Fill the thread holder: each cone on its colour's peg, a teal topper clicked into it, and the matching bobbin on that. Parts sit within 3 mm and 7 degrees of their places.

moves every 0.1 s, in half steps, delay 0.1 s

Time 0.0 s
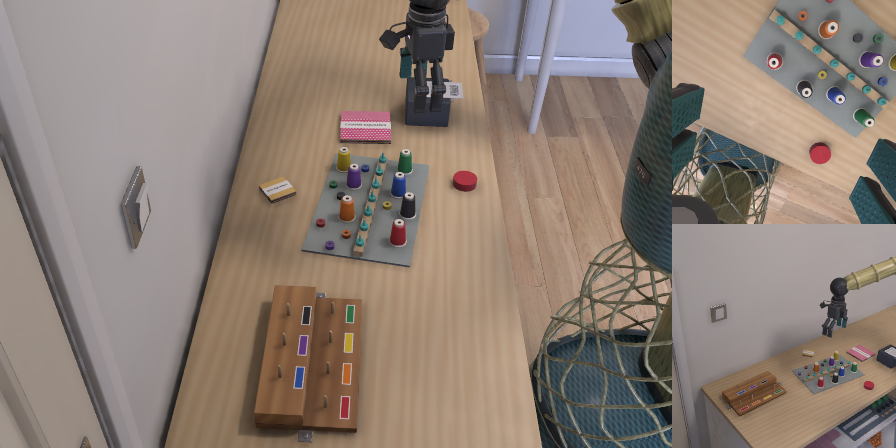C541 R539682547500600500487500599112e605588641

hold
R500496500
R500484500e500484500
R500470500e500468500
R502456498e500458500
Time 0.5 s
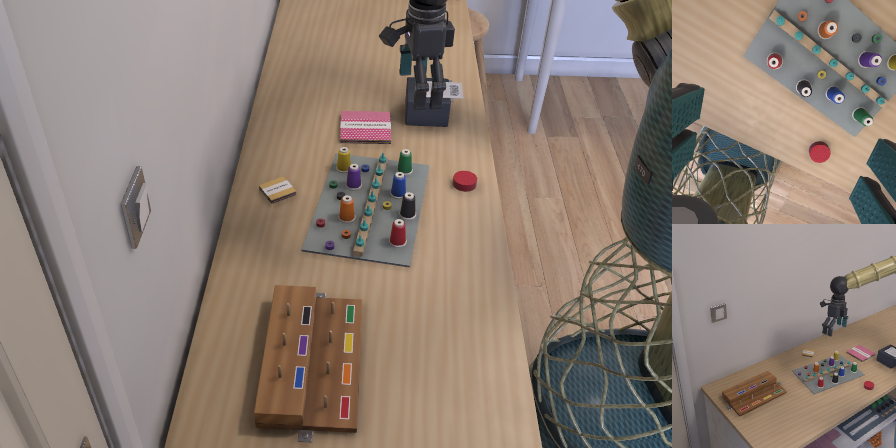C541 R539679547500600500487500599112e605585642

R502448498e504456500
R500450500e504456500
R500458500e500458500
R500458498e498458500
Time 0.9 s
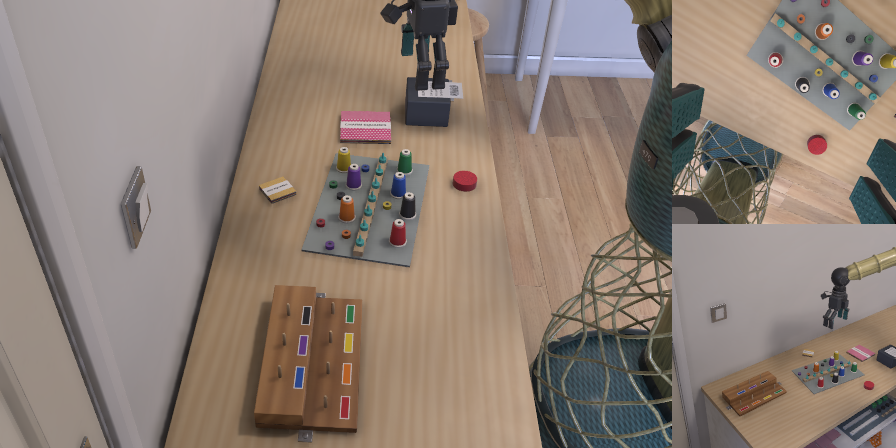C541 R539668547500600500487500599112e606576642

R500456498e500458500
R500460500e500458500
R500460500e500458500
R500458498e500458500
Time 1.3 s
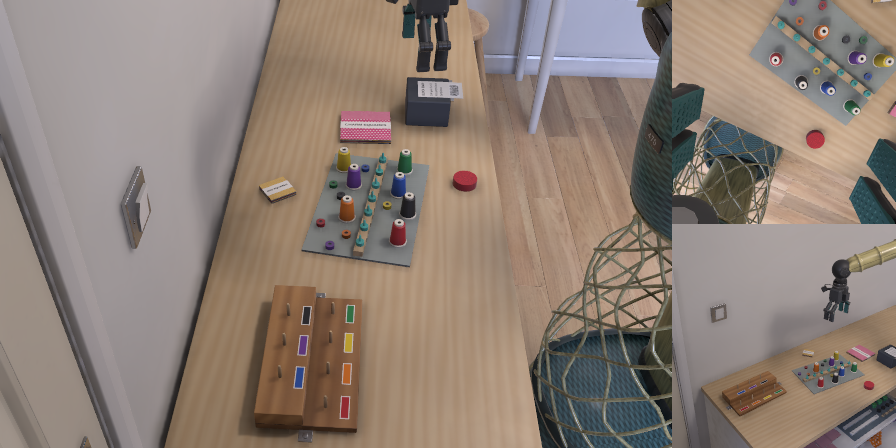C541 R539659547500600500487500599112e606567642

R502460498e500460500
R502470500e496462500
R500486500e496476500
hold
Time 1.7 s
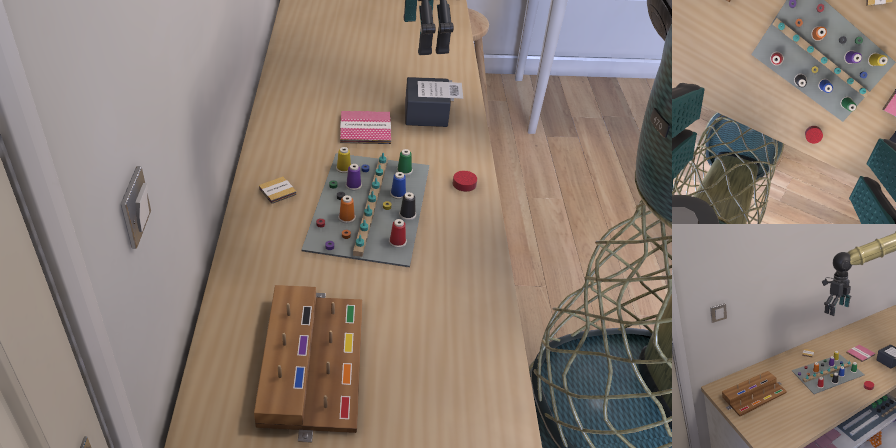C541 R539653547500600500487500599112e605559641

hold
hold
hold
hold
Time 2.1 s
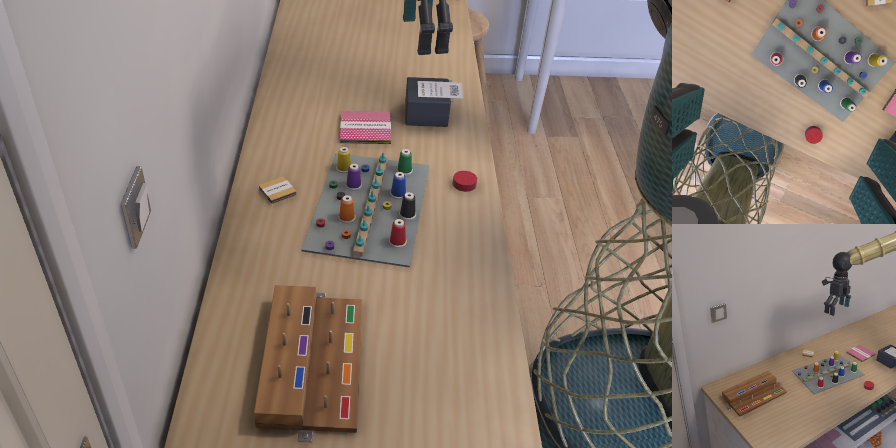C541 R539653547500600500487500599112e605559641

B503500508
B510500525
R498502494 B517501542
B521501551
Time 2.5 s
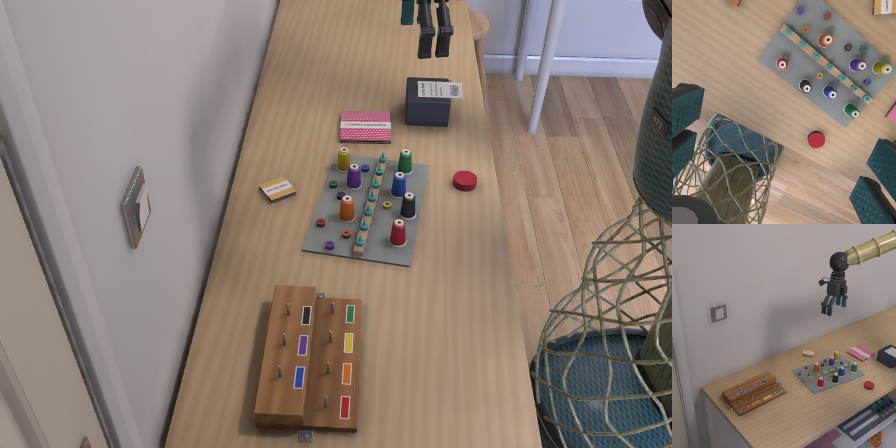C541 R536653536500600499481500598112e595559634

R496502492 B520501549
B516501538
R508494505 B509500521
hold
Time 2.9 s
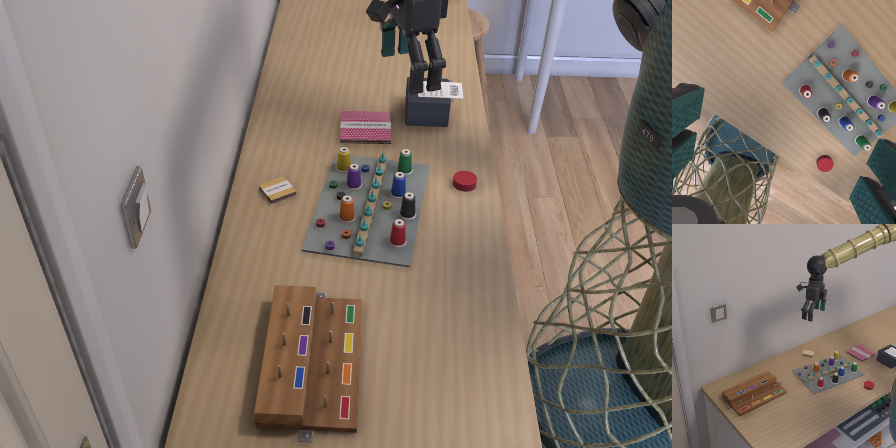C541 R530653515501600501470500595112e578559620

R503498506
hold
hold
hold
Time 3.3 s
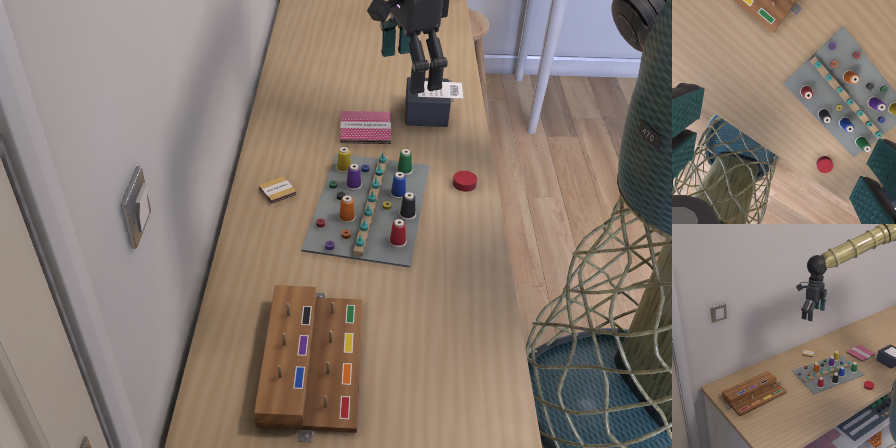C541 R530653516500600500470500595112e578559621

hold
hold
hold
hold
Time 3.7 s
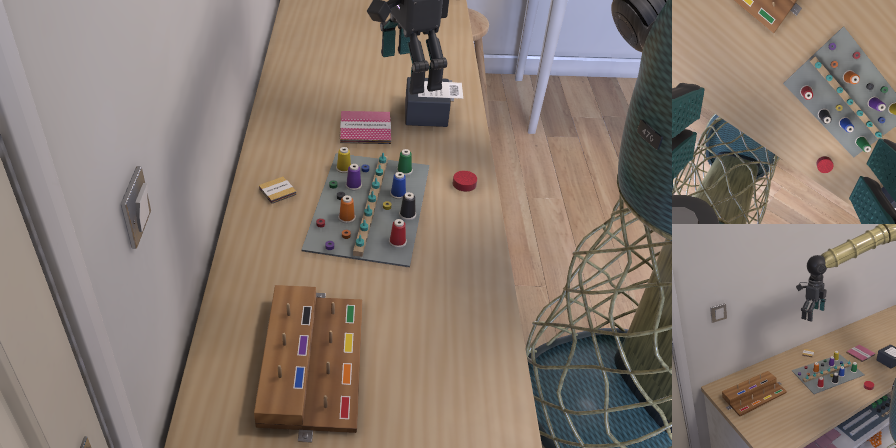C541 R530653516500600500470500595112e578559621

R501524506500502500460
R503550512500506500460
R502576520500510500460e484514502
R501592524500512500460e479518504
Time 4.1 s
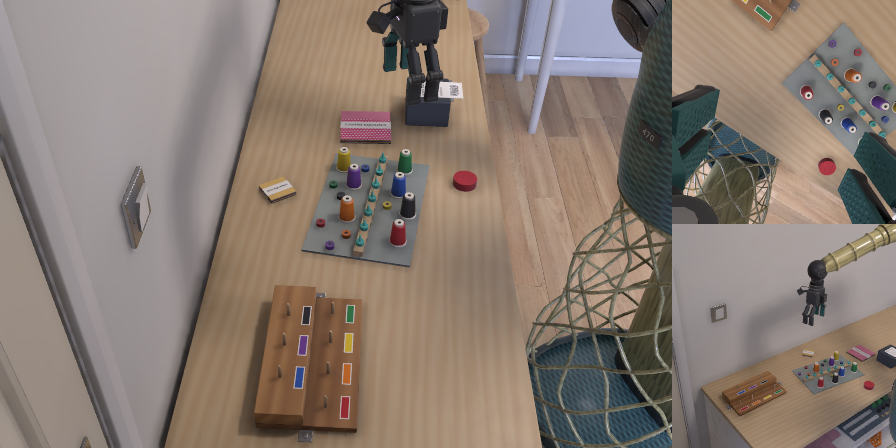C541 R531663518500600500474500596073e576561621

R503602527500512500471e478518500
R503602528500512500500e477516493
R505602529500512500500e475518491
R503602527500512502500e473518487
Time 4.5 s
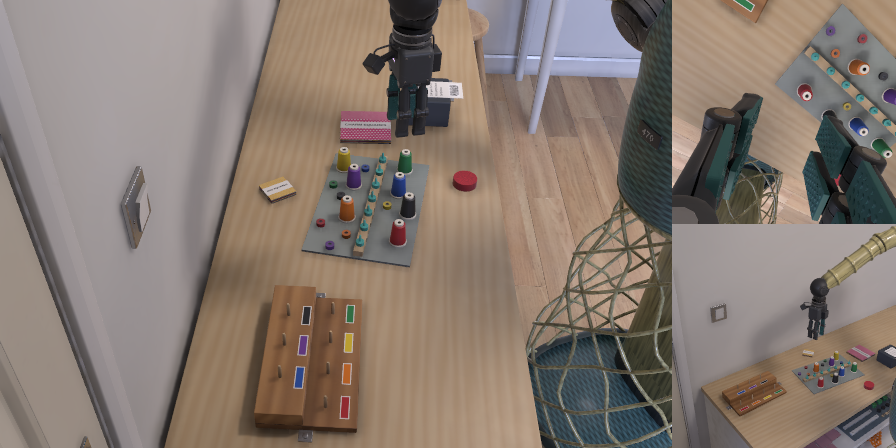C541 R531683524501600500482500598044e572564620

R503604527500512502500e472520481
R503602527500514500500e470520477
R503602528500514500500e467522472
R503602528500512502500e465524468
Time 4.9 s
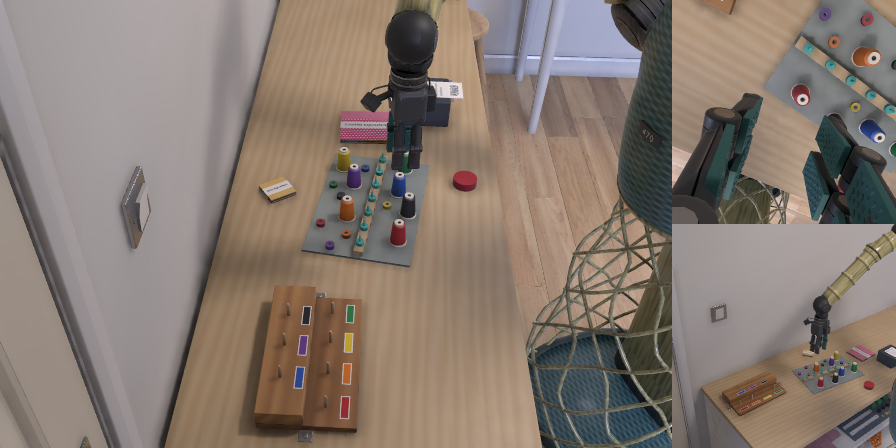C541 R532705530501600500491500600044e566568616

R503602528500512502500e464526462
R503602527500512500500e464528458
R503598525500512500500e463530452
R504592523500510500500e465532450
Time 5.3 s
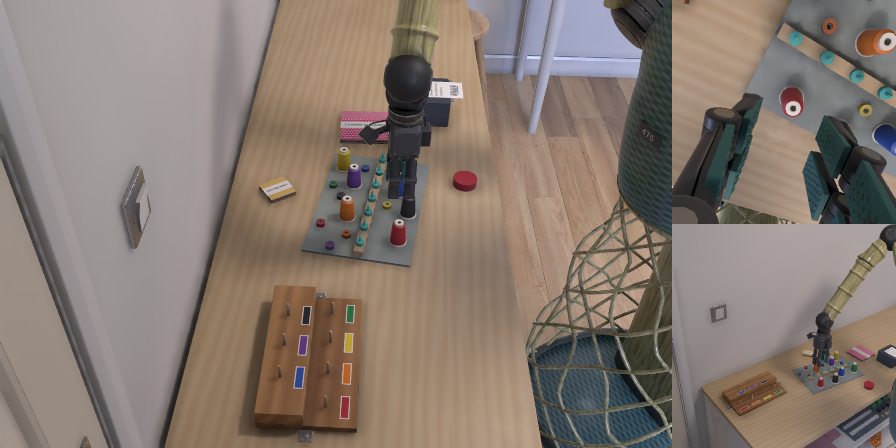C541 R533728536500600500500500600044e558574608

R502576516500508502500e471526454
R501556510500506502500e478522461
R502528504
R502508502
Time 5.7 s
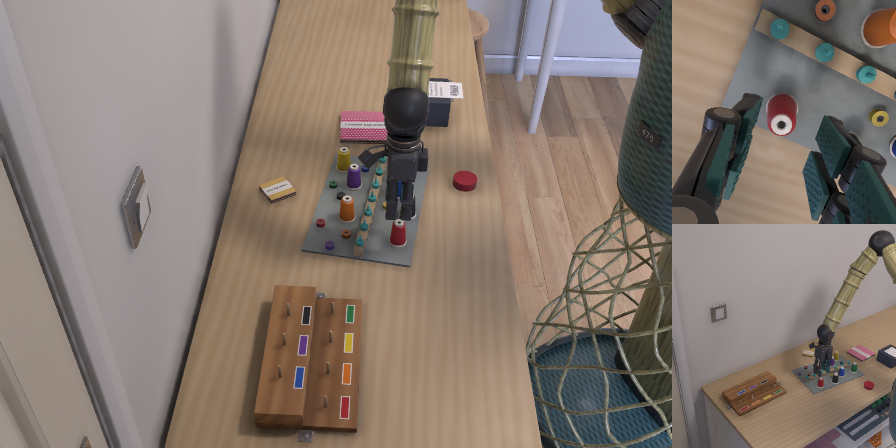C541 R533743539500600500506500600044e551581599

hold
hold
R502502496
R507510495
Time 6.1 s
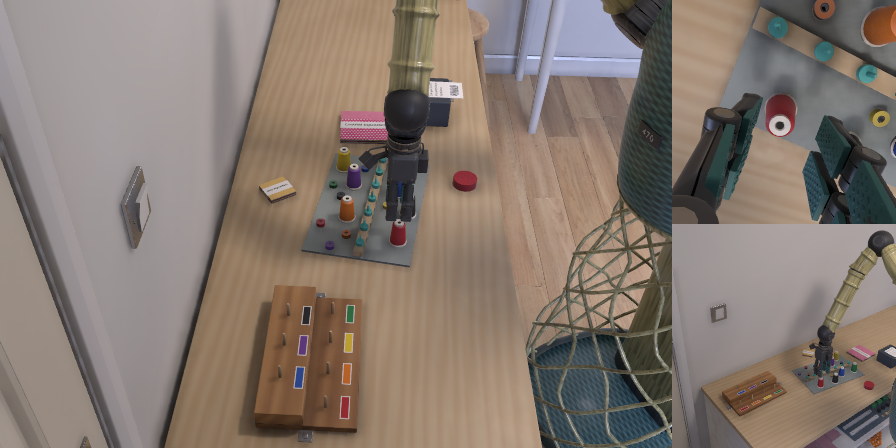C541 R533743539500600500506500600044e551581598

R506524497
R502536498
R498540498
R500538500e483522472
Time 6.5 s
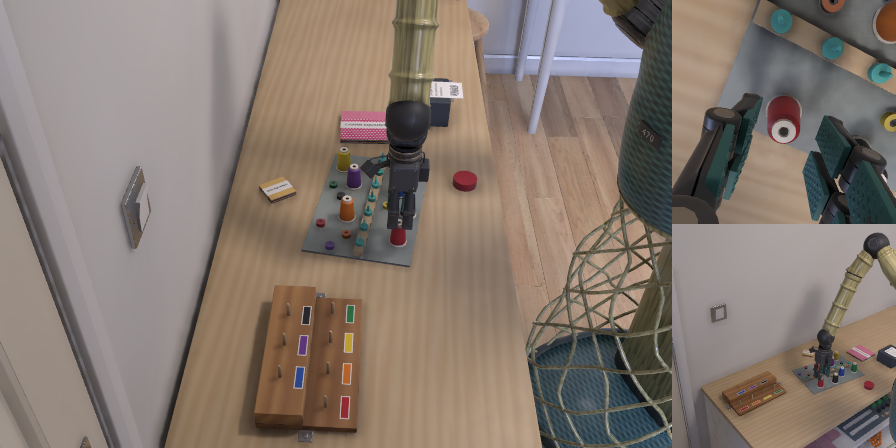C541 R534750539500600500506500600044e548584590

R502528500e486518480
R500518500
hold
hold
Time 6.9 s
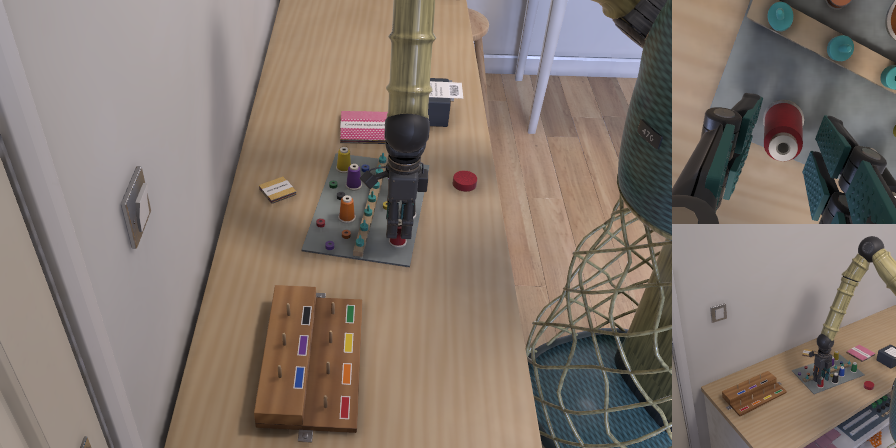C541 R534755539500600500506500600044e546587588

hold
R500500498500500500478
R500500498
hold
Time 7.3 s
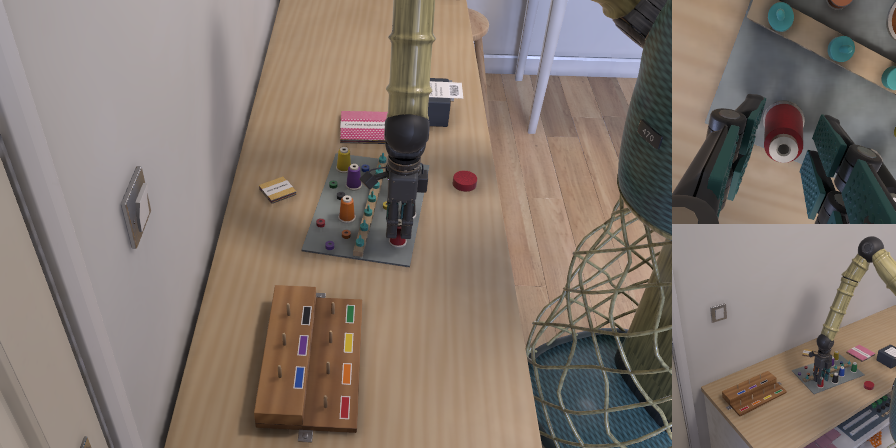C541 R534755539500600500506500600030e546587587

hold
hold
R500500500500500500496
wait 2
R502476500
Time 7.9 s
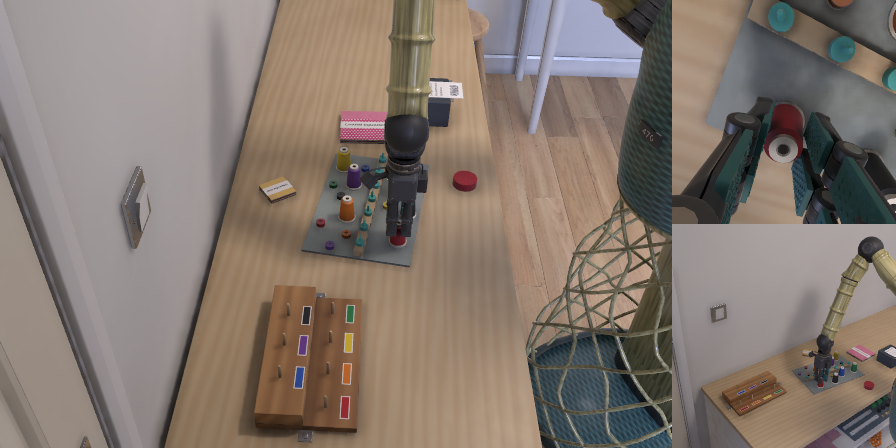C541 R534755539500600500506500600026e546587588

R500450496
R493436473e520474536
R484438448e511486523
R472452424e500500496
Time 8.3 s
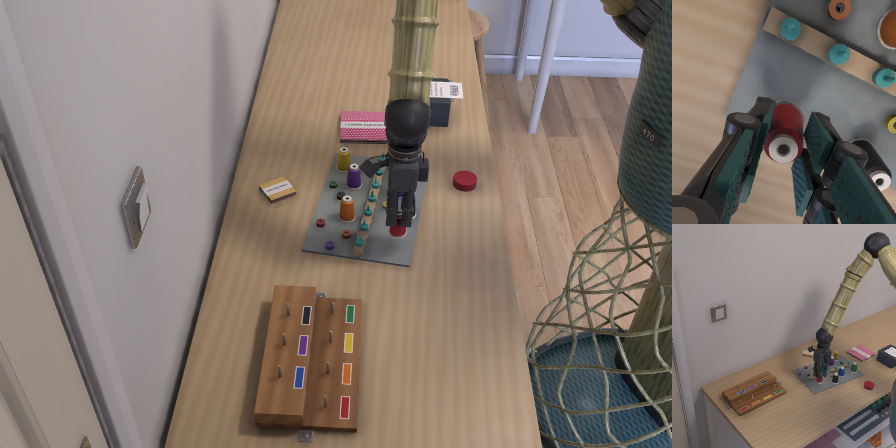C541 R532743533500600500506500600026e550582593

R466470410e491512471
R467482402e485520454
R467488402e482524448
R465490401e482526444
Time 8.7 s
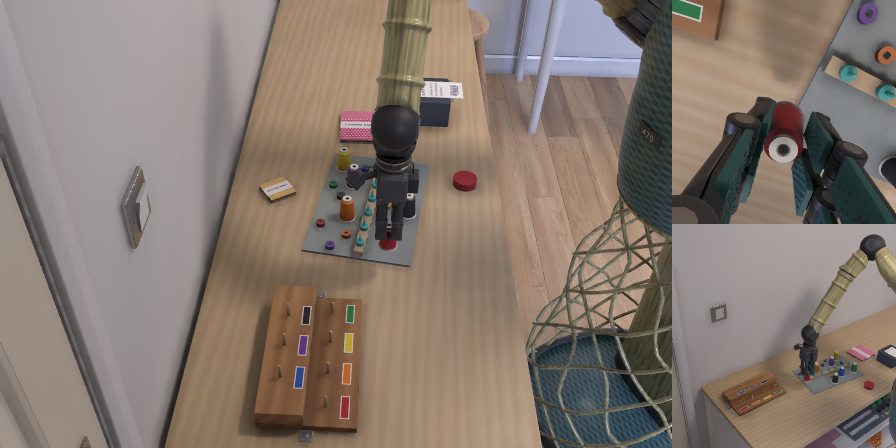C541 R525738513500600500506500600026e547585585

R465494401e484530442
R465494401e486532442
R465492401e487532440
R465492401e489532440
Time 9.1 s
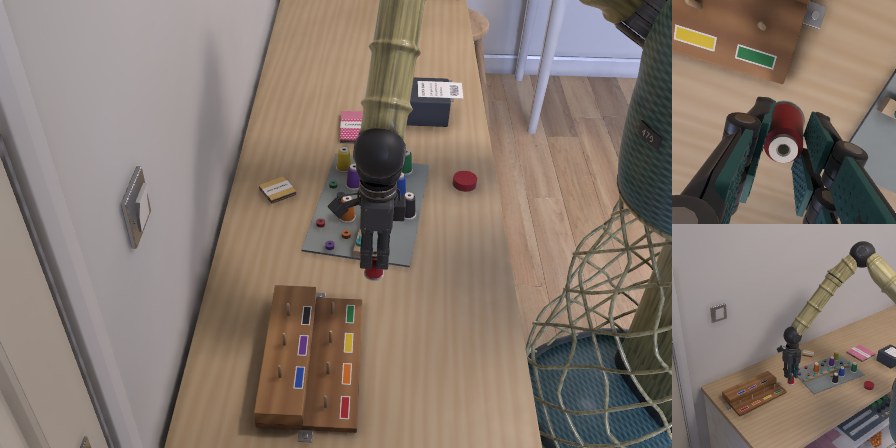C541 R518737494500600500506500600026e544591575

R465492401e491534439
R467494402e491536437
R467494402e493538435
R465494401e495542433
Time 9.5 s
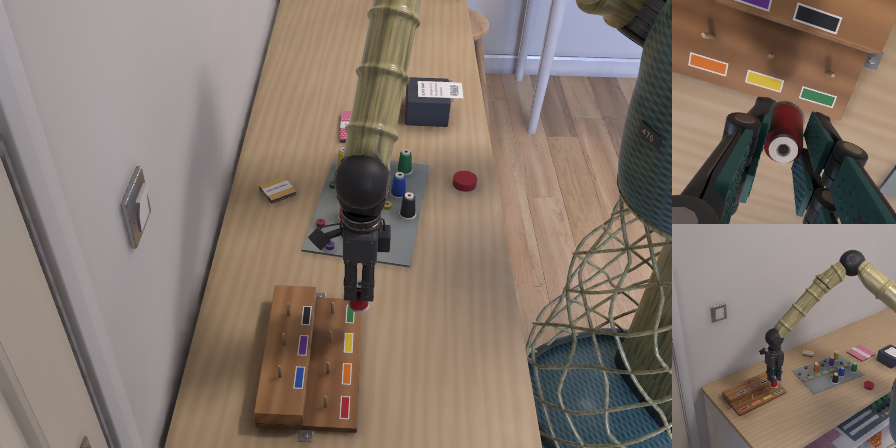C541 R510735470501600500506500600026e541601558

R465494401e499542434
R465494401498500502500e500546432
R467498402e502550430
R468508408e504556428
